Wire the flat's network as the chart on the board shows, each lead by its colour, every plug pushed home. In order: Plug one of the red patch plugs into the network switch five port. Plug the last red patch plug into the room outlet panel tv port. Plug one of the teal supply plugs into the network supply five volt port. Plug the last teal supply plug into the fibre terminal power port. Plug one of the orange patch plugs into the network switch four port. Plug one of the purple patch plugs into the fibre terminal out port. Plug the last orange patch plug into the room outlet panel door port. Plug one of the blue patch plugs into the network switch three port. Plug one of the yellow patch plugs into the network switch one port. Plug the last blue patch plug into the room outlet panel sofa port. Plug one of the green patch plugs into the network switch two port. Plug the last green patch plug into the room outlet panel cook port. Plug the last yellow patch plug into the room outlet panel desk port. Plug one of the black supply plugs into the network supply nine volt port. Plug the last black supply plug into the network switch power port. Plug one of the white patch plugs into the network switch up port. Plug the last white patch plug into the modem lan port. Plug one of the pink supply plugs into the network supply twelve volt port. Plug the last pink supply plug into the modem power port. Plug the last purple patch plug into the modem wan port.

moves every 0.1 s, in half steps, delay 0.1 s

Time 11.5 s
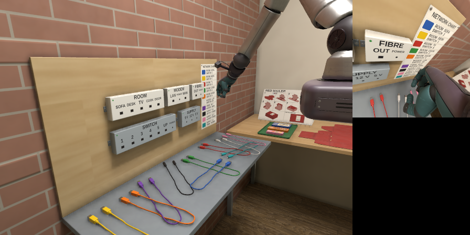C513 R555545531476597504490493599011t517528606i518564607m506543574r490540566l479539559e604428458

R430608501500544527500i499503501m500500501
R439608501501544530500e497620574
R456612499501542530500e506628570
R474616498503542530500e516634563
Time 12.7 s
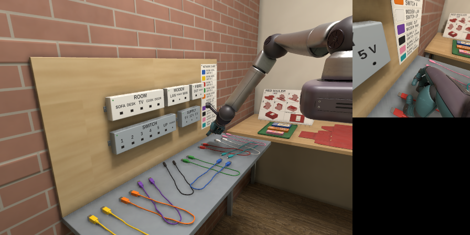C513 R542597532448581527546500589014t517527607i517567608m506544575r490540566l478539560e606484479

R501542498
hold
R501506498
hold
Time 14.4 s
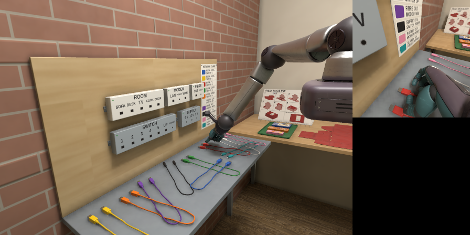C513 R540607535448581527546500589014t517527607i517567608m506544575r490540566l478539560e602495478

R492538512
R498526504
hold
hold
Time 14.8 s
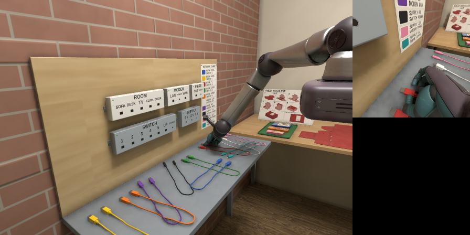C513 R539612538447581527546501589013t519527606i517567608m506544575r490540566l478539560e600499477

hold
R499500497
hold
Rl501499500
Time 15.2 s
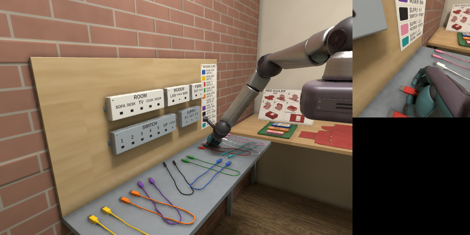C513 R539613537448581527546500589013t517527606i517567608m506544575r490540566l478539560e600500477

hold
Rt500505500i501495500
hold
Ri500495500
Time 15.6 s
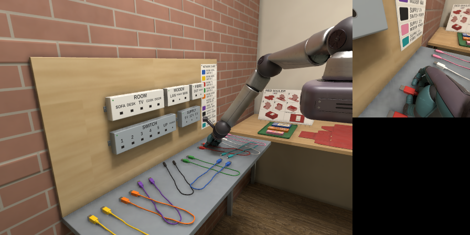C513 R539613537448581527546500589010t517529607i518565608m506544574r490540566l479539560e600500476

Ri500495500
Rt500501500i500495500
Rt500502500i501495500
Rt501504498i501494497m500500499l500501499
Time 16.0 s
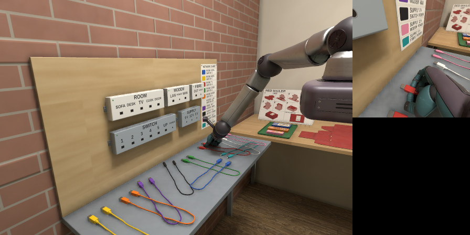C513 R539613537448581527546500589005t517532607i518560608m506543574r490540566l479539560e600500476

Rt502516492i503485491m500500497r500500497l500501498
Rt503525484i505477482l500500497
Rt504527482i506475480m500500497r500500497l500500497
Rm500500497r500500497
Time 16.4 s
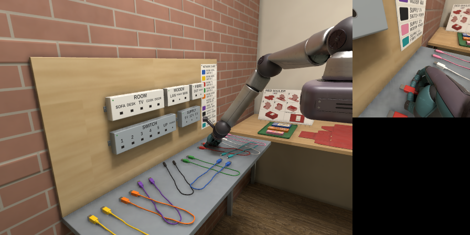C513 R539613537448581527546500589003t518533606i519559608m506544572r490540563l479539557e600500476

Rm500500497r500500497l501501498
Rm500500497r500500497l501501498
Rm500500497r500500497l500501498
hold
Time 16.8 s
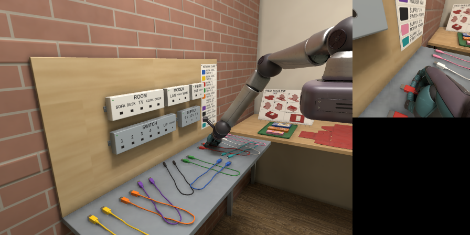C513 R539613537448581527546500589002t518534607i518559609m506544567r490540560l479540554e600500477

Ri506474479m500500497r500501498l500500498
hold
R502496496
R500478496m500501498r499501499l500501499
R499456493
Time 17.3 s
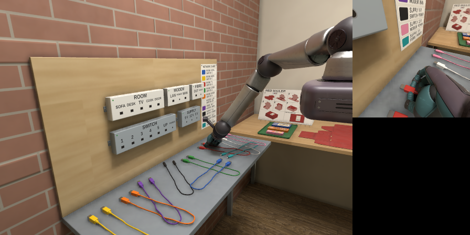C513 R539613537448581527546500589002t518534607i519559609m507544564r491541558l479540552e600500477

R490430475502502501500t503523485i505476483r499501498l500501499
R481416453t502519488i504480486m500501498r500501498l500501498e507428508
R466420419501504503500t501514491i503483489r500501498
R456430394501504503500t501514492i503484490r500501499
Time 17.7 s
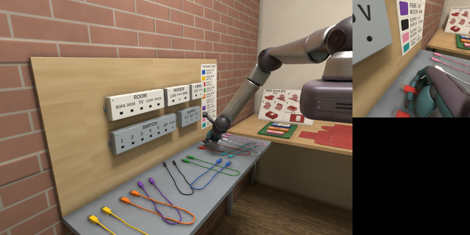C513 R537603533448581528547500588003t518534607i518559609m507545562r490542555l478542550e601490478

R449442377501504503500t502517490i504482488r500501500
R444448368503504504500t503519488i504480486m500500501l500500501
R444452368502504505500t503522486i505478484
R444452365502504505500t503524483i506476481
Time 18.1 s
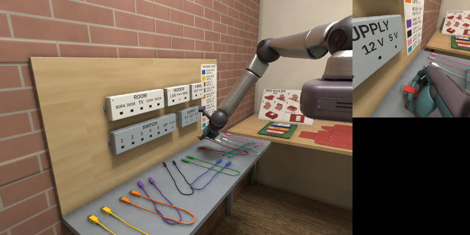C513 R529594515447580529549500587004t518533607i518559609m506545562r490543555l478542550e595483477

R445452366502504505500t503527481i506474479e453492486
R445452366503506504500
R445452366503506504500t504526481i506474479
R445452366503506504500
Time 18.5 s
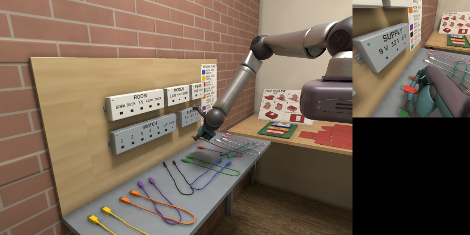C513 R520587495446578532551501586003t517534607i519559609m506545562r490543555l478542551e587482474

R445454366e427504471
R444454368503504504500e426510466
R436454375503504504500t504524483i506475480
R426456388503504504500t503521487i505478484m500500499l500500499
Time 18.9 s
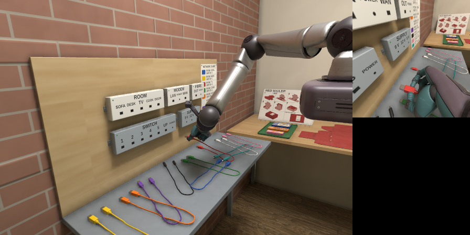C513 R511579474445576534554500584003t517534607i519559609m506545562r490543555l478542551e576482469

R412460421503504504500t502516490i504482487r500501499
R403468457501504503500t501512493i503485491
R408478493
R416486517m500500501l501500501
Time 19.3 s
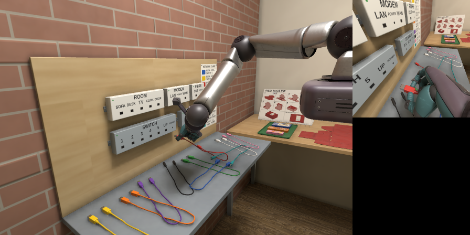C513 R497573463445575537555500583003t517534607i519559609m507545561r490544555l477542550e564483463

R432492529e478512485
R448496533t502512494r500499501
R468498524
hold
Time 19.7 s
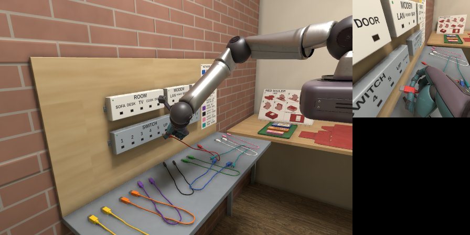C513 R486573466445575536556500583003t517534606i520559609m506545562r490543555l478542551e561485460

hold
hold
hold
hold
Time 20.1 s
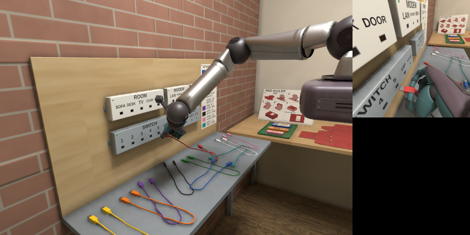C513 R485572468445575536556500583003t517534606i520559609m506545562r490543556l478542551e561485460

hold
R504498502t503512494
hold
hold
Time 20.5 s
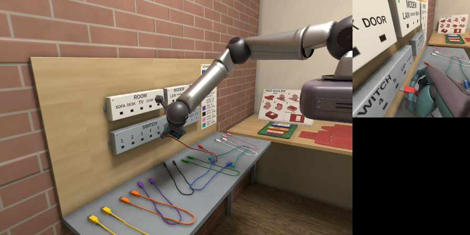C513 R485572468445575536556500583003t517534606i520559609m506545562r490543556l478542551e561485460

hold
Rt503511495i501487492
Rt503510495i501488492
Rt503509496i501489493
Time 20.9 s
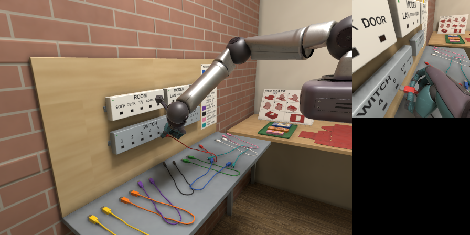C513 R485572468445575536556500583004t518533607i520558609m506545562r490543556l478542551e561485460

Rt502508496i501490494
Rt501508496
hold
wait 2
Rt501510495i501488493
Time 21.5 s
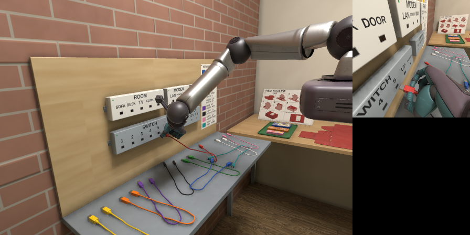C513 R485572468445575536556500583004t519533607i520558609m506545562r490543556l478542551e561485460

Rt501513494i501486491
hold
hold
Rt502513494
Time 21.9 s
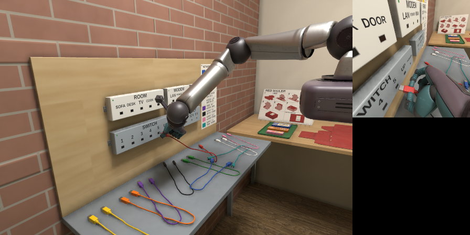C513 R485572468445575536556500583003t518533607i523558609m506545562r490543556l478542551e561485460

Ri499486490
Rt503513493
hold
Ri503487492
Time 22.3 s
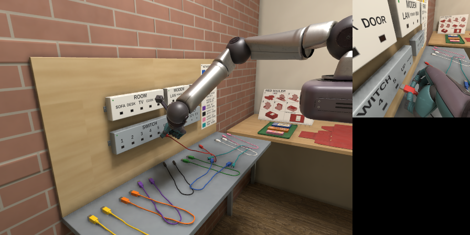C513 R485572468445575536556500583004t520533607i518558609m506545562r490543556l478542551e561485460

hold
hold
hold
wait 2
R497498501498512504500
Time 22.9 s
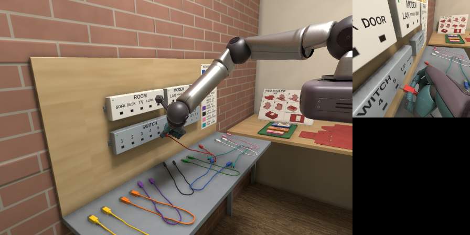C513 R485572468445575536556500583004t520533607i518558609m506545562r490543556l478542551e561485460

R494498504496520505500
R488500505496520505500
R490500506496514503500
R495500506494506504500
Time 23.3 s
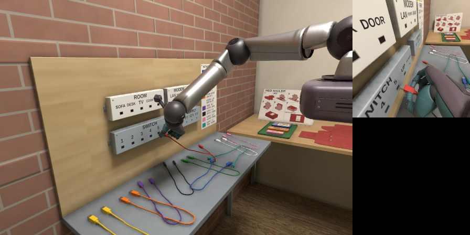C513 R483572469447575540562503578004t520533607i518558609m506545562r490543556l478542551e560487459

R496498507493502505500
R502500510488500505500
R502502510487504503500
R501500507487510496500t501516491i503484489
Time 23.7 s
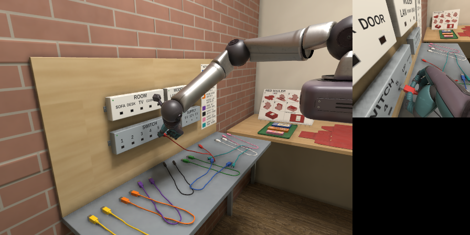C513 R483573469446575537563508577004t519533607i518558609m506545562r490543556l478542551e561487460

R496496503488516488500t501519489i504482487
R492490498493518483500t502521487i504480485
R490488493498516481500t503524485i505477482
R494490495500512487500t504526483i506476480
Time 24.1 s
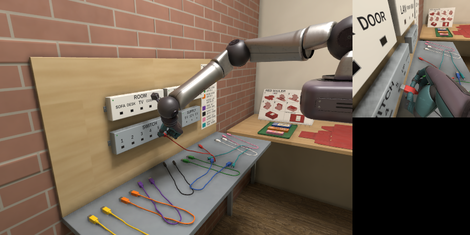C513 R483573469453580537570508571004t519533607i519558609m506545562r490543556l478542551e559487458

R496494498t503527481i506475479
Rt503527481
hold
hold
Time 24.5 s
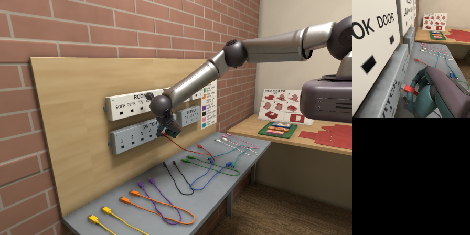C513 R482572469458582539573505568004t519533607i518558609m506545562r490543556l478542551e557488456

hold
hold
hold
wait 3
R508498497
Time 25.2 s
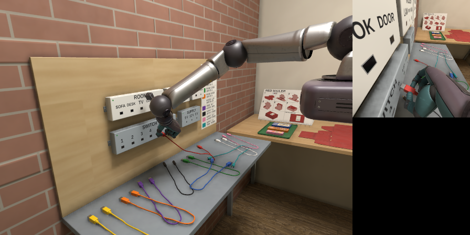C513 R482572469458582539573505568004t519533607i518558609m506545562r490543556l478542551e557488456

R515498492502500501500
R520500492506494505500
R519502494509486509500t501524484i505478483
R517504497514480513500t500520488i504481487m500500499r499501498l500500499
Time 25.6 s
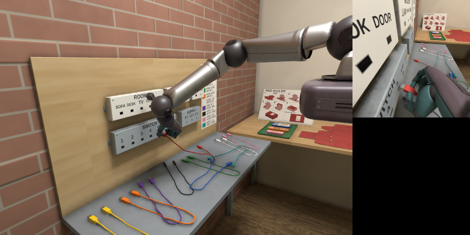C513 R484572468457581540572504569004t520533607i518558609m506545562r490543556l478542551e558487457

R514504498514480513500t500515491i503485490m500500498
R510504498510484512500t500513492i503487491m500500499r500501499
Rm500500501
hold
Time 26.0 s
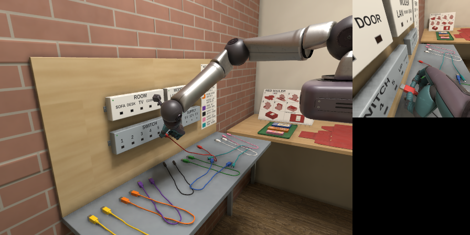C513 R485573468448575540564504576004t519533607i518558609m507545561r490544554l478542550e560486459

Rr500500501l501500501
hold
hold
hold
Rt500512494i503487493
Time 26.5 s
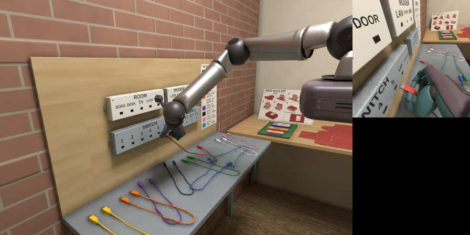C513 R485573468447575540563504577004t519533607i518558608m506546562r490544555l478542551e560486459

Rt499511494i502488493
Rt500510495i500489493
hold
hold
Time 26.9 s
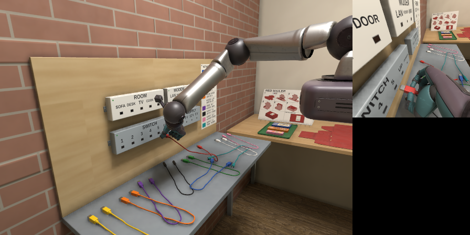C513 R485573468447575540563504577004t517533607i518559609m506546562r490544555l478542551e560486459

Rt501509495i502489494
Rt501511495i502488493r500499500
Rt502513493i503486491
hold
hold
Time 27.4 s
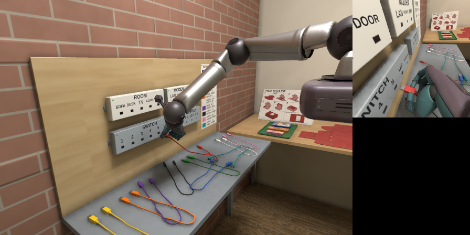C513 R485573468447575540564504577004t518533607i518558609m506546562r490543556l478542551e560486459

hold
hold
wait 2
R494496504500498487500
R488494507500498478500
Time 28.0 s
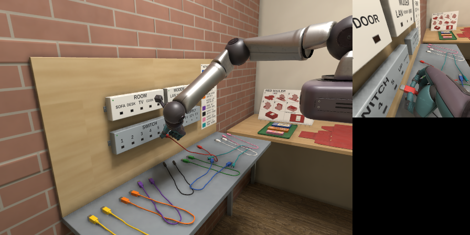C513 R485573468447575540563504577004t518533607i519558609m506546562r490543556l478542551e560486459

R484494510500498478500
R487496509500498487500
R492498507497498496500
R499500506495498502500
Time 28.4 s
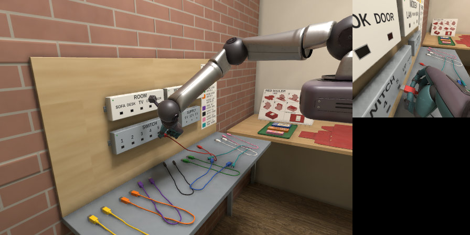C513 R483573469454580539563498578004t518533607i519558609m506546562r490543556l478542551e557485457

R502500505494500504500
R504502506492500503500
R504502506492502503500
R504502506493504501500
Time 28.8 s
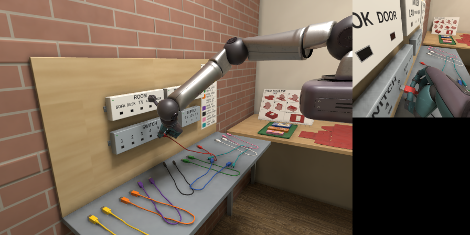C513 R483573470453581536562501578004t518533607i519558609m506546562r490543556l478542551e559485458

R501498503492510494500t502515492i502485490
R498494499491516487500t503517490i503483488
R494490495494518481500t504520488i503480486
R494490495496518480500t504522486i503478484
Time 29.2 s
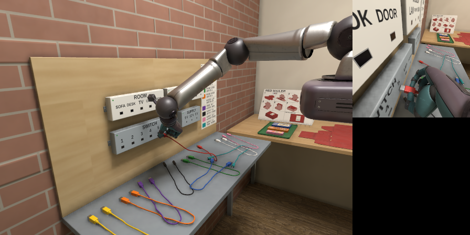C513 R483573470458584535566502575004t517533606i519558609m506546562r490543556l478542551e557486457

R495494496t505524484i505476482
Rt505527482i506474479
hold
Rt504524485i505477483r499501500
